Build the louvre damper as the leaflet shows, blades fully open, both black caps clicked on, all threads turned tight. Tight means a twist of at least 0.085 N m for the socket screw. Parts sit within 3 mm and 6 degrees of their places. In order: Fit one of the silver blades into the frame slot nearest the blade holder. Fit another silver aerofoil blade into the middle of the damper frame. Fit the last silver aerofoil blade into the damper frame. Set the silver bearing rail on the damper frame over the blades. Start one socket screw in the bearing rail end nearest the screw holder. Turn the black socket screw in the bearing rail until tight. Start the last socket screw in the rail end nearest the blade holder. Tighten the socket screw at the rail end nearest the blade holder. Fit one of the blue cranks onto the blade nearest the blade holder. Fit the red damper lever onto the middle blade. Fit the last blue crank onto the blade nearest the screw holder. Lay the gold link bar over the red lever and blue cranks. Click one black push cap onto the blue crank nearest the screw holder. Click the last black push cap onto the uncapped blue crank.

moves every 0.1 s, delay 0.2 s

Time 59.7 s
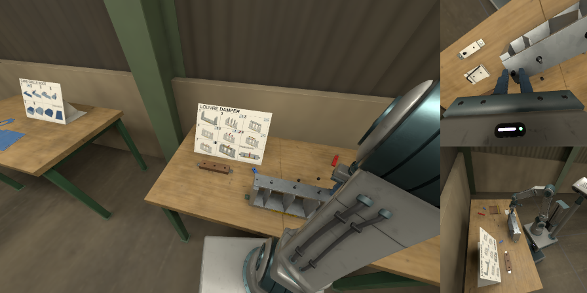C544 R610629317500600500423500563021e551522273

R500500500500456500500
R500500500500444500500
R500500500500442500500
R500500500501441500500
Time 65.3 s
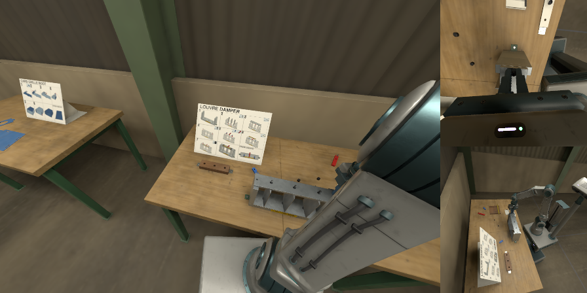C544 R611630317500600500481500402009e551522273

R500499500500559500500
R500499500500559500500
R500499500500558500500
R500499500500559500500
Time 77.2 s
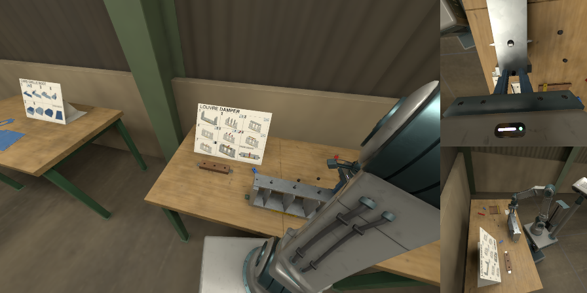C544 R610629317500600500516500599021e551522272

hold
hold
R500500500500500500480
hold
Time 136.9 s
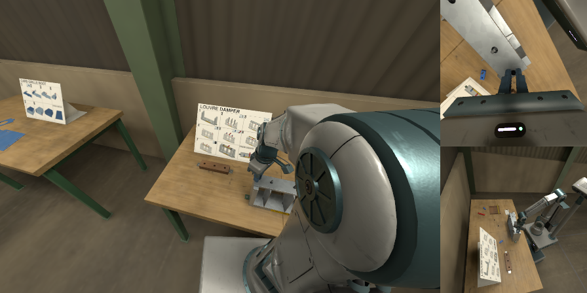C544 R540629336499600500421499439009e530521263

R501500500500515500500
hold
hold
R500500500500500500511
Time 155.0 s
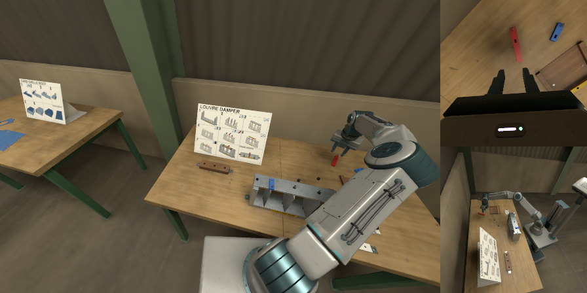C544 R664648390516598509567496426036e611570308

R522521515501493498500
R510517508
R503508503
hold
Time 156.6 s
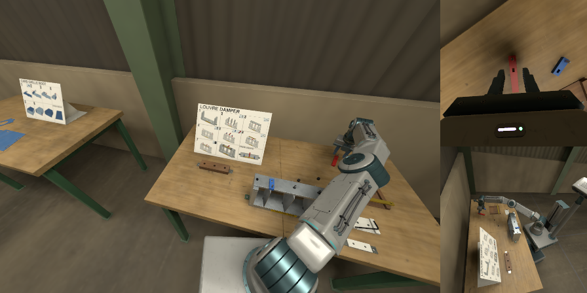C544 R677661397517598513575495434036e613594320

R500516500
R500508500
hold
hold
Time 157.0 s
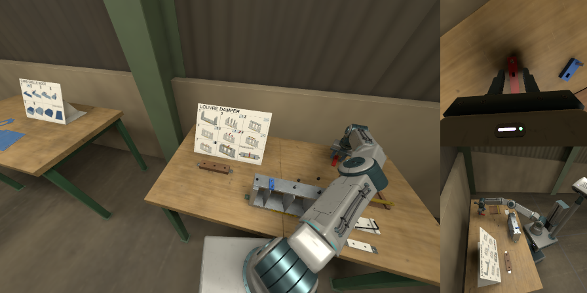C544 R677670397517598513575495434036e615598320

hold
R500499500500499500464
hold
hold
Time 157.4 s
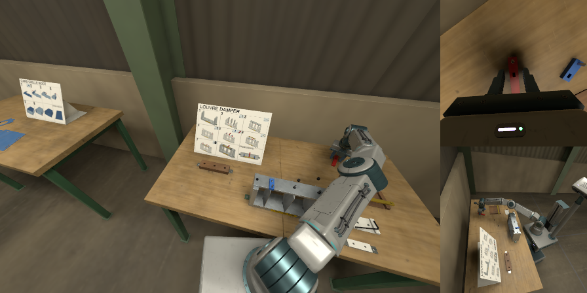C544 R677670397517598513575495434034e615598320

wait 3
R500488500
R497475499500503500500
R485466492500512500500
R470467484500523500500
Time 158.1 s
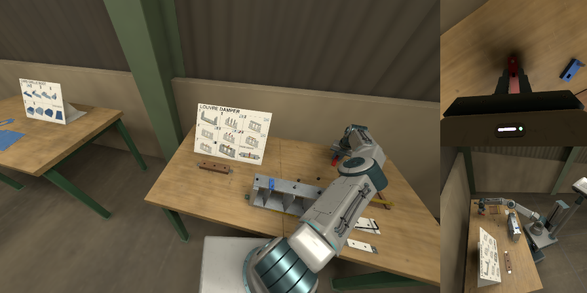C544 R677669397517598513576495435018e615598319

R460469478500530500500
R455472475500532501500
R453475475500532501500e478449484
R452475474499532501500e475454486
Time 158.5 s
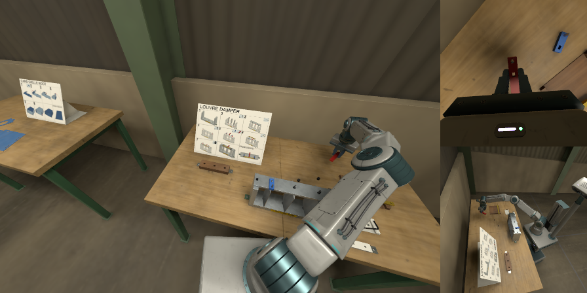C544 R667656392521598508555495417018e612578313

R452476474499532501500e472458488
R452476473499532501500e469460488
R453477471499533501500e468463487
R454477469499533500500e468466486
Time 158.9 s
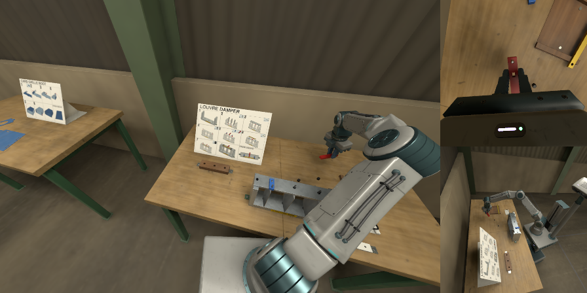C544 R650647383521598500519496402018e602558307

R454478469500533500500
R453478468500533501500
R454478467500533501500
R455479466499533501500
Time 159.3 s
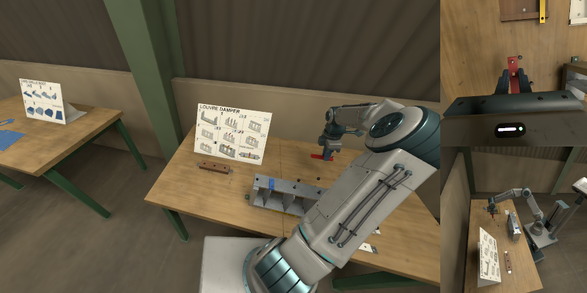C544 R629636370518598489468495405018e588543301

R455480465499532501500
R455480464499532501500
R456481464500533500500
R456481464500534500500
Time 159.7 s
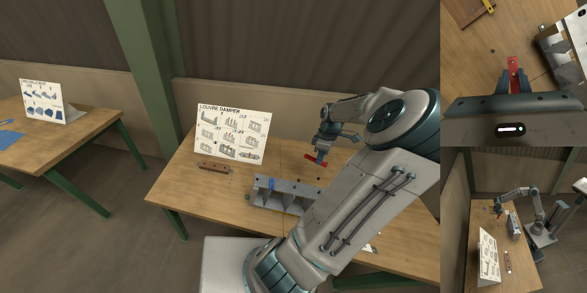C544 R611628356511598482430495429018e574532292

R455483464500534501500
R455484464500535501500
R455489464499536501500
R456495465499537501500
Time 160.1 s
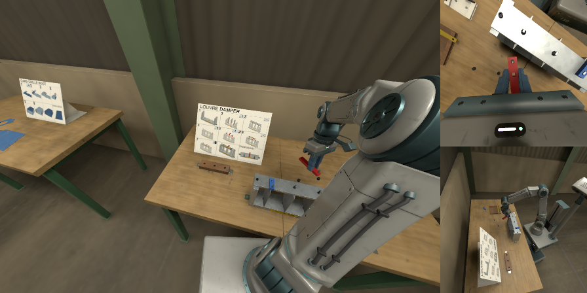C544 R594621341502598479405495469018e558524281

R467506474500530501500
R480514485500521501500
R492513495500511501500
R498506499
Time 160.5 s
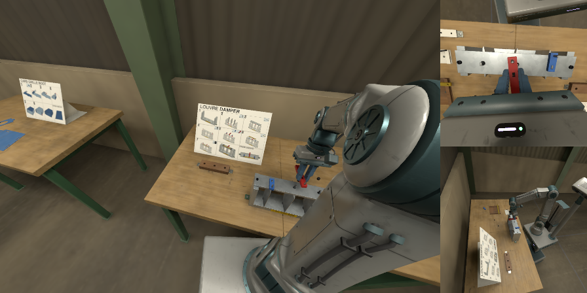C544 R577619327491598480402495517018e544521270

hold
hold
hold
R500500501
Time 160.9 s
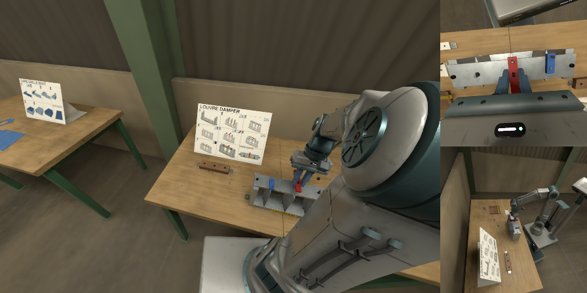C544 R575622326489598481404494526018e544521269

hold
R500503501500500499500
R501507501500500498500
R500508501
R500506500
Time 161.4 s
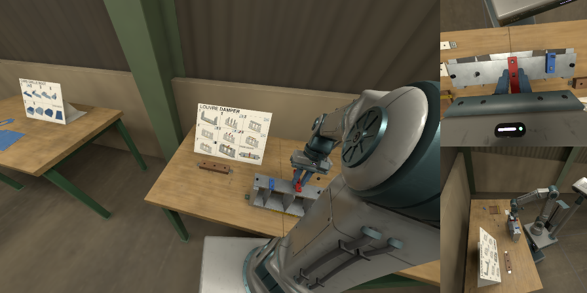C544 R575622326489598481404494526018e544521269

R500505500
R500506500
R500509500
R500510500
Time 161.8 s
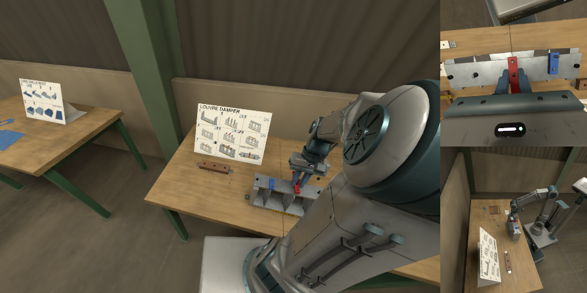C544 R575625326490598481404496526018e545521270

R500508500
hold
hold
R500500500500500500516
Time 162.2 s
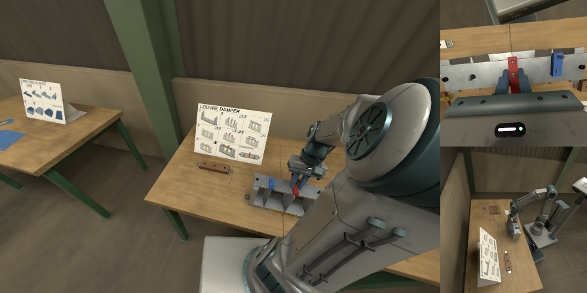C544 R575629326490598481404495526018e547522272

hold
hold
hold
R500499500
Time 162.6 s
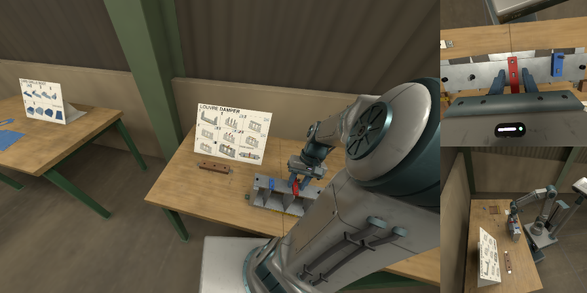C544 R575629326490598481404495526034e547522272

R501490500
R502479501500498500503
R514472505500489499500
R529472510499479499500
R543483516499473500500
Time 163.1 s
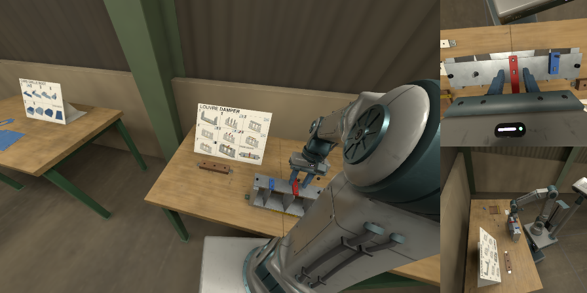C544 R576623326491598481403496524037e545521270

R550495519499472500500
R552505520499473499500e538508523
R553509521499474499500
R553512520499474499500
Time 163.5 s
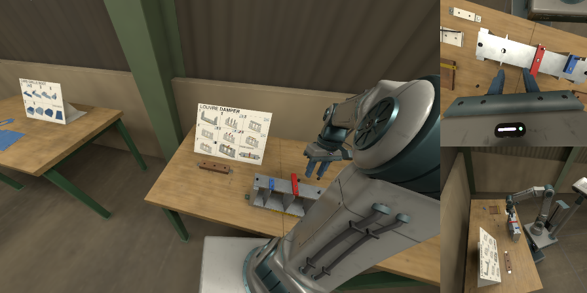C544 R593618333499598479401496487037e551522275

R552514521499475499500
R551515521500475498500
R551516521500476499500
R551516520500476499500e535519515
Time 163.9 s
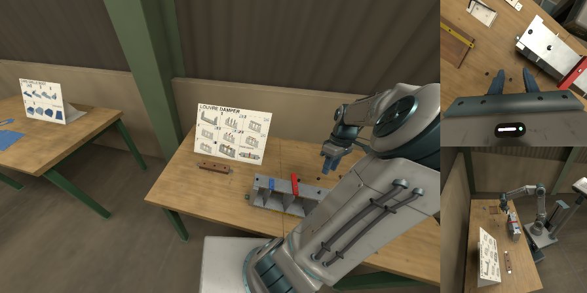C544 R614623341508597478411497454037e567527284

R551517521500477499500e536521514
R550517521500477498500e534522513
R550518522500477498500
R549518522501476498500
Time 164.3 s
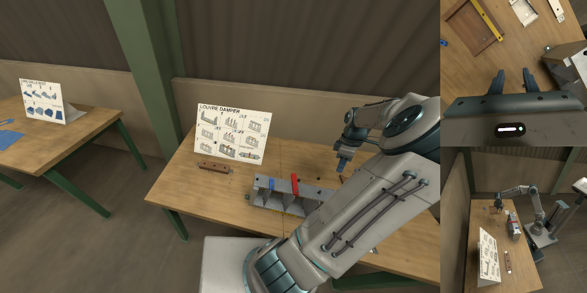C544 R632628348514597481429497430037e581535291

R550518522501476499500
R550518521501477499500
R549519522501477499500
R549519522501477498500e532535508
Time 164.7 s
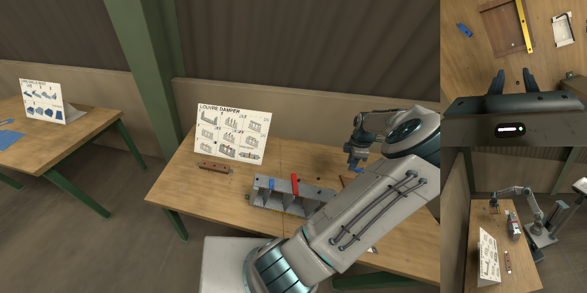C544 R655637358522597489459498409037e594545296

R549518522501476498500
R549519522501476499500
R548520523501476499500
R547521523501477499500
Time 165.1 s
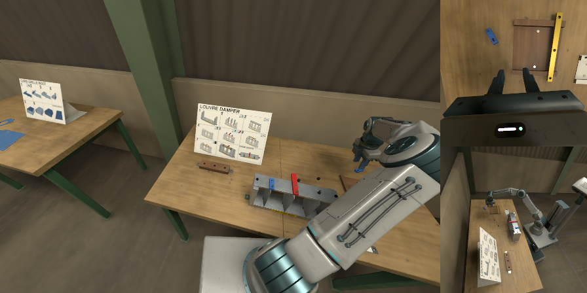C544 R675644366525597497490499400037e607559300

R545521522501478499500
R532522516501483499500
R518522509501490499500
R507514504501495499500
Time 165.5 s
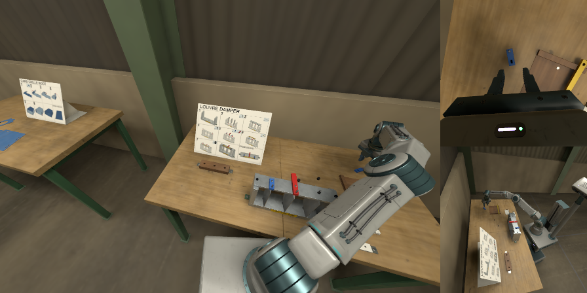C544 R691652374526597505518500402037e617581307

R502505502501498499500
hold
R499499500
hold
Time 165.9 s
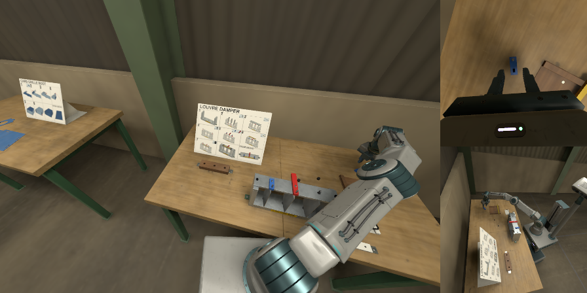C544 R696658376526596508528501404037e619589309

R500503501
R500509501
R500518501
R500526500
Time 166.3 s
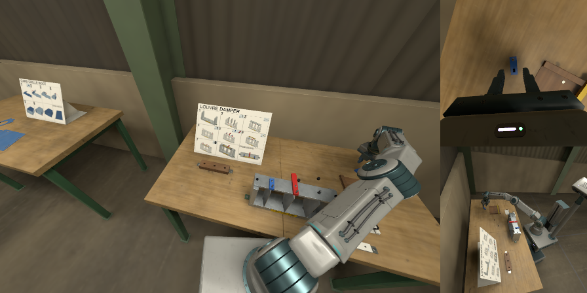C544 R696658376526596508528501404037e619589309

R500526500
R500521500
R500512500
hold
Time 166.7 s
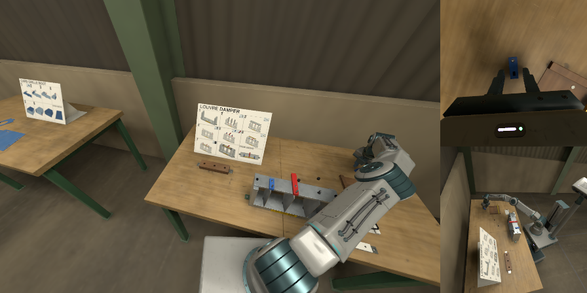C544 R696668376526596508528501404037e620592310

R500501500
R500500500500501500464
hold
hold
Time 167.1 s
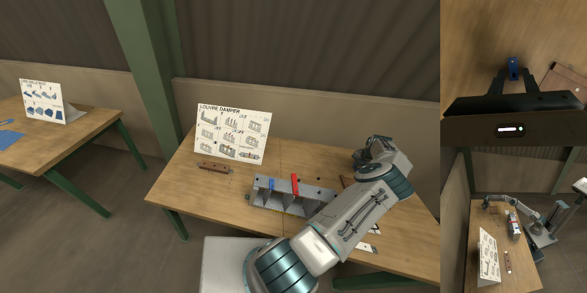C544 R696670376526596508528501404036e620594310

hold
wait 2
R499487500e501495496
R497475498500501500500
R484467490500511500500
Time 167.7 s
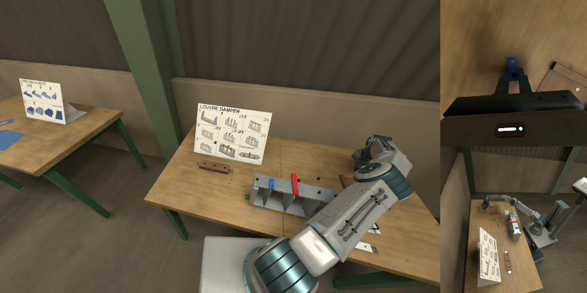C544 R696670376526596508527501404017e620594310

R468470481500521500500
R457471474500527500500
R454473471500528500500
R453475471499528501500
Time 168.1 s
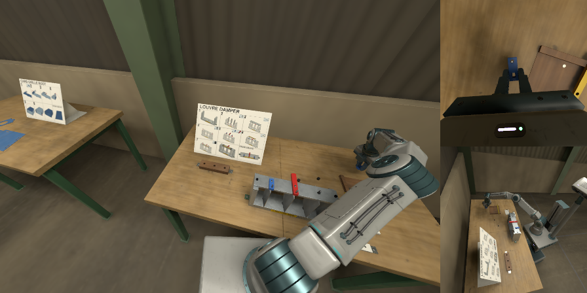C544 R688658371528596503508501400017e618580306

R452476472499528501500
R452476473499528501500e470460489
R452476473499528501500e470464488
R453476472500527501500
